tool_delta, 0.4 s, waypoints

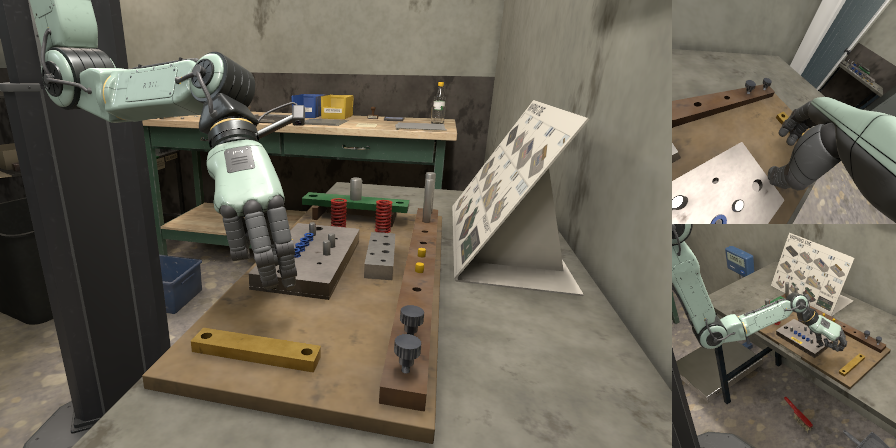R -76 242 533, 16 99 1, 21 -2 -98, 54, tips 19 22 149, 31 99 150, 8 92 150, -14 49 79. Base. Camera 321, 0 33 94, 100 -2 0

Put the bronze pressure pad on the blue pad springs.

R485543507499492521485t500506500i500488500m500493500r500500499 B500500500
